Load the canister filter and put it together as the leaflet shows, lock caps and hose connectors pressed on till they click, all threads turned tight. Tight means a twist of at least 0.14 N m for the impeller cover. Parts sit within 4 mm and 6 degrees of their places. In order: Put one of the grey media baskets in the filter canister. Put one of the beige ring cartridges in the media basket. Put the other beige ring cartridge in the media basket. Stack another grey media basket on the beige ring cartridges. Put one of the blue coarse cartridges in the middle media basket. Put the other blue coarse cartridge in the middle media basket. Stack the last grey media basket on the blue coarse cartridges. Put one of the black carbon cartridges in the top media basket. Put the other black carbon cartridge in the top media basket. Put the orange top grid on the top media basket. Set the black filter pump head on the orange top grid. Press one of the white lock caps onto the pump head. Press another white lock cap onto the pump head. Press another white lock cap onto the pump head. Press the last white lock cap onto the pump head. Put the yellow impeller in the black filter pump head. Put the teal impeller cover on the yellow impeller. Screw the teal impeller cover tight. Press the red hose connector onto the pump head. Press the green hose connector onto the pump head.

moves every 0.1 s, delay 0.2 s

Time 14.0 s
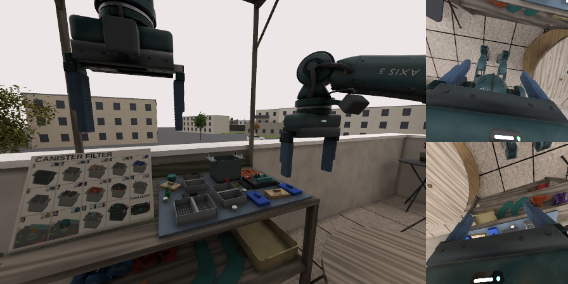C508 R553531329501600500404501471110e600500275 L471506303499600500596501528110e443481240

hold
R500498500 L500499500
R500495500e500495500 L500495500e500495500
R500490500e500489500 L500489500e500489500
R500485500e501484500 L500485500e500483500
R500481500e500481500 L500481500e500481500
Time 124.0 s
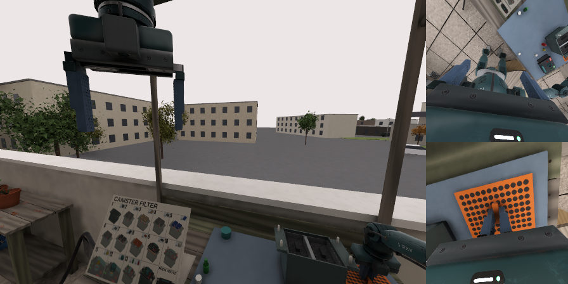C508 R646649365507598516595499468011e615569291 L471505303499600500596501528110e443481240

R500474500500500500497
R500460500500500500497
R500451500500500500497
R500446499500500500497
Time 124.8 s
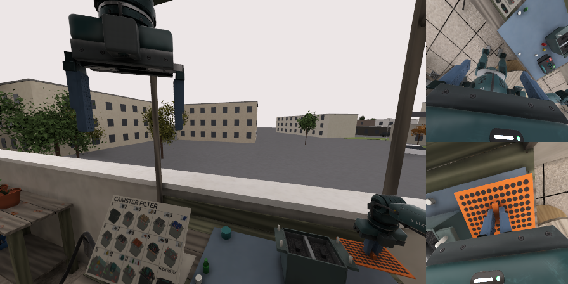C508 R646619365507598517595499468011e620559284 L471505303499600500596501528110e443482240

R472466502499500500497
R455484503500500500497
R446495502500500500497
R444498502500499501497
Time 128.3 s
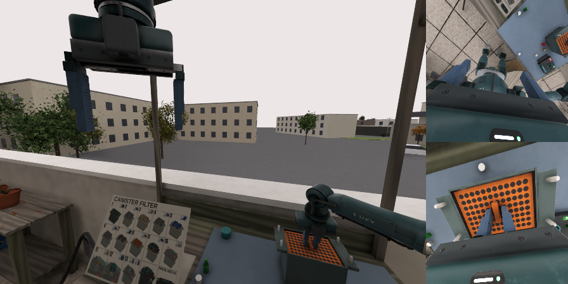C508 R591614367506598517595499470021e618560289 L471505303499600500596501528110e443481240

R523491445496463500500
R523501443496462499500
R522515445495463499500
R521527448495466499500e507487454
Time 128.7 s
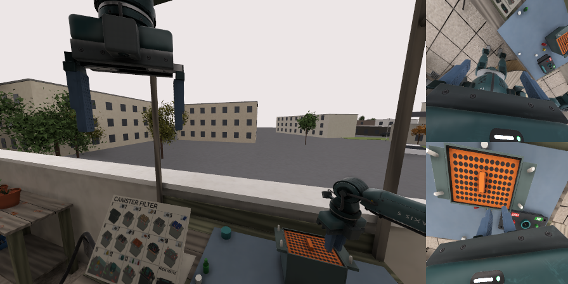C508 R599604349499599513599499513021e626554272 L471505303499600500596501528110e443482240

R521533450496467498500e503488459
R521533452497467498500e500487462
R521533452497467498500e498487465
R520531453498468497500e496490469
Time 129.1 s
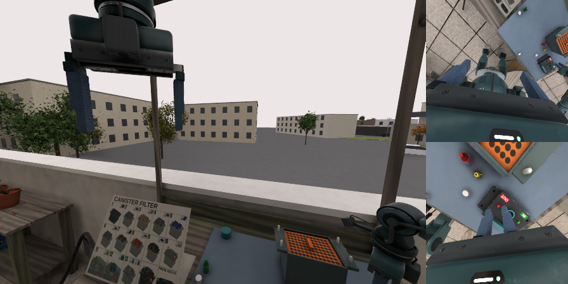C508 R608614325497600505579499562021e629547251 L471505303499600500596501528110e443481240

R517526461499474497500e496491474
R513519472499481498500e497494483
R507510485499489499500
R502503495
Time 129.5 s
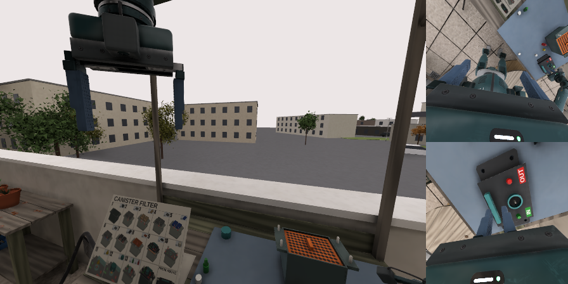C508 R616627305500600501543499590021e628542237 L471505303499600500596501528110e443482241

hold
R500500501
hold
hold
R501510500500500500509
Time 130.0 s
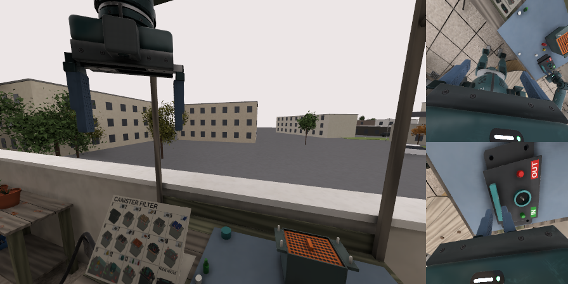C508 R618630301501600500534499594021e627541235 L471506303499600500596501528110e443481240

R500520500
R500523500
R500521500
R500517500
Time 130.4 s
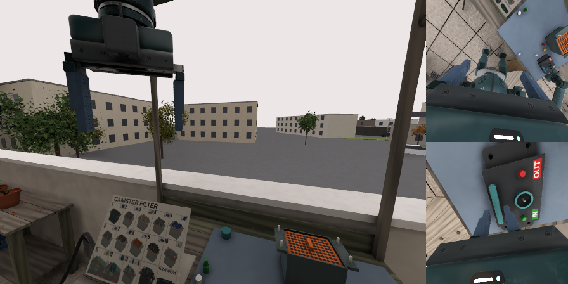C508 R618634301501600500534499594030e628542237 L471506303499600500596501528110e443481240

R500513500
R500507500
hold
hold
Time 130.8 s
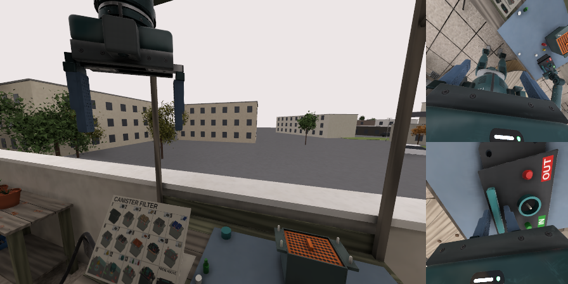C508 R618642301501600500534500594030e629543241 L471506303499600500596501528110e443481240

R500500500500500500470
hold
hold
hold
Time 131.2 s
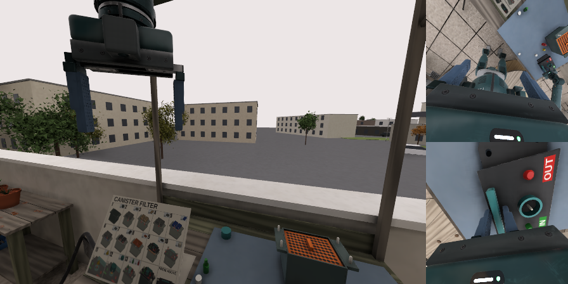C508 R618643301501600500534500594021e629544242 L471506303499600500596501528110e443481240

hold
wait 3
R500489500
R500476501500501500500e498496487
R499459503501503500500e497495479
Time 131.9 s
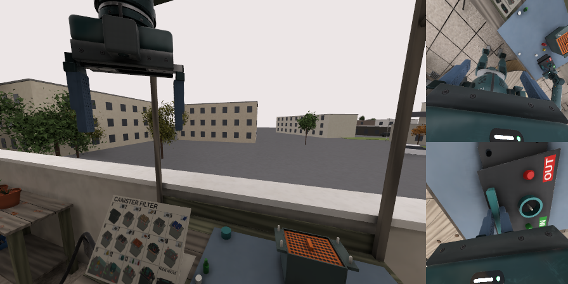C508 R618643301501600500534500594014e629544242 L471506303499600500596501528110e443481240

R498445504501505500500e496495477
R498440506501507499500
R497440508501509499500
R496440509501511500500
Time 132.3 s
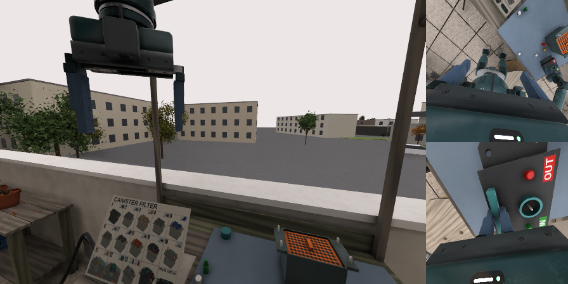C508 R618627302500600500538500593014e627542234 L471506303499600500596501528110e442481240

R496442512501514500500
R493452520501524500500e503502517
R489465528500535500500e505504530
R488480534500541500500e505505536
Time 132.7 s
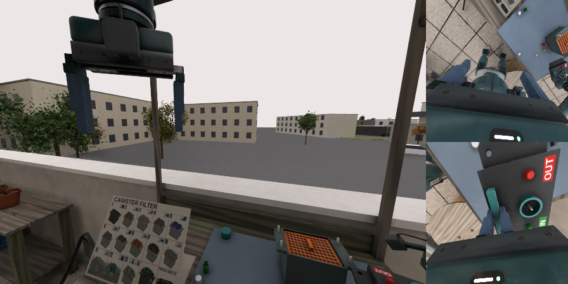C508 R616601306501600500554500584014e626539232 L471506303499600500596501528110e442481240

R487491536501543499500e504509538
R486497536501544499500
R486499535501544499500
R487499535501544499500
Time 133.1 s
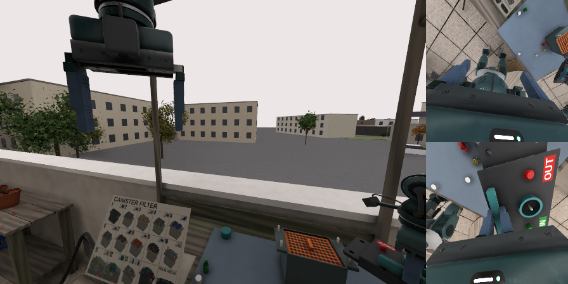C508 R611591320501600499592500539014e628542248 L471506303499600500596501528110e442481240

R487498535501545499500
R487498535501545499500
R487499535501544499500
R486499535500544499500
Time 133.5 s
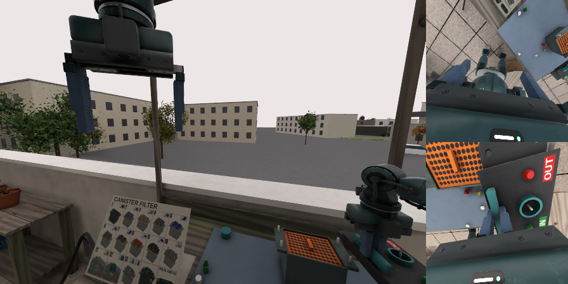C508 R605591336500600500596500471014e627549266 L471506303499600500596501528110e442481240

R486498535500545499500
R486499534500545499500
R487500534500544499500
R487501534500544500500
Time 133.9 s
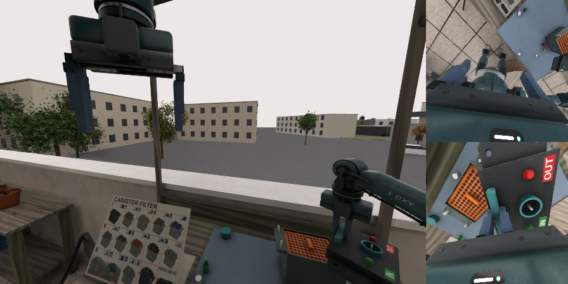C508 R600591352501600500554500416014e621559284 L471506303499600500596501528110e442481240

R487504532500542500500
R489511526500533499500
R493515518500523499500
R497510508499512500500
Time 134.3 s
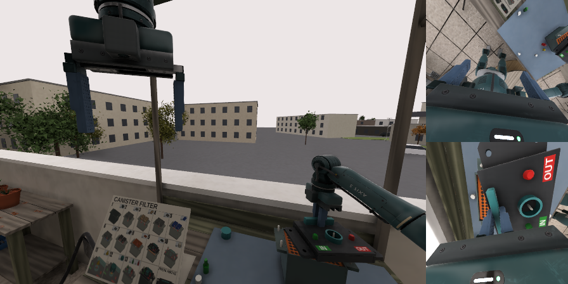C508 R594593367500600501489501401014e610564298 L471506303499600500596501528110e442481240

hold
hold
hold
hold
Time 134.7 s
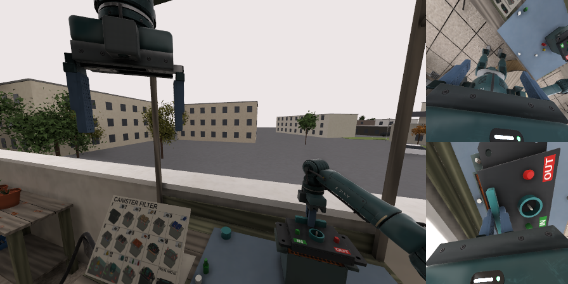C508 R592598372501600501468501405014e606566302 L471506303499600500596501528110e442481240

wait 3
R499498499
hold
hold
R503499510
R507501520
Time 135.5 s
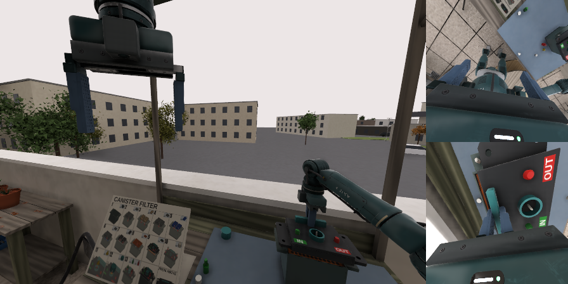C508 R592598372501600501468501405014e606566302 L471506303499600500596501528110e442481240

R505503517498501501500
R502504509
R501504503500500500500
R500506500
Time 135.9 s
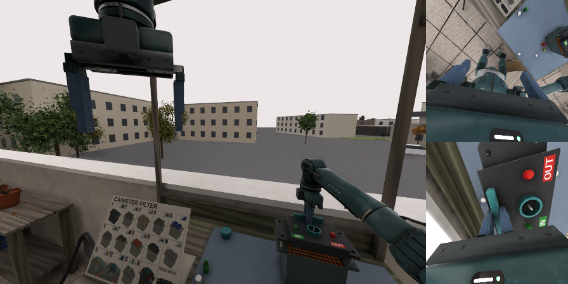C508 R594599378500600499468499405014e601565307 L471506303499600500596501528110e443481240

R500508499
R500508499
R500507499
R500507499
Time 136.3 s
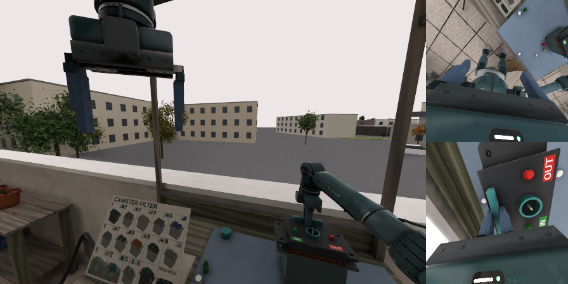C508 R595603379501600500468500405014e601566307 L471506303499600500596501528110e442481240

R500507499
R500506499
R499503499
hold
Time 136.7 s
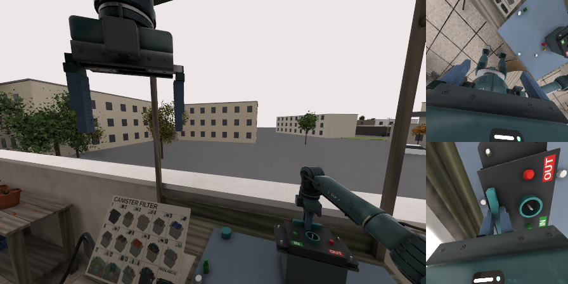C508 R595607379501600500468500405014e601568306 L471506303499600500596501528110e442481240

hold
hold
R500501500500500500510
hold
R500500499
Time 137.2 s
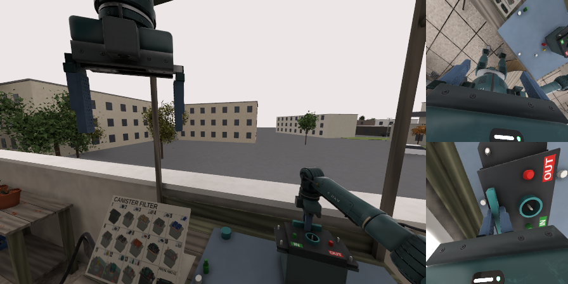C508 R595608379501600500468500405014e602568306 L471506303499600500596501528110e442481240

hold
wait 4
R500501501
hold
hold
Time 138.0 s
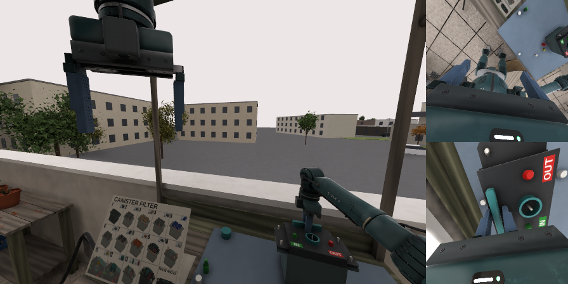C508 R595608379501600500468500405024e602568306 L471506303499600500596501528110e443481240

hold
R499482497500497500500
R498465491500492500500
R494464475500479500500
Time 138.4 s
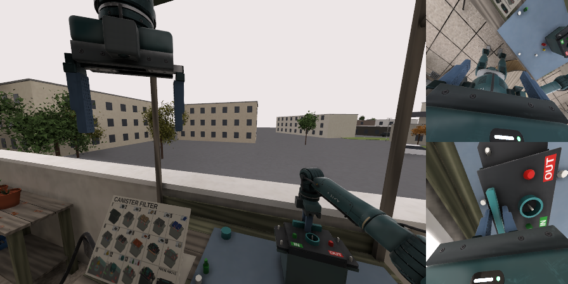C508 R595607379501600500469500405024e601569306 L471506303499600500596501528110e443481240

R489473460500465500500e529488474
R487486452500458500500e533488466
R485499448499455500500e531489463
R485513448499454500500
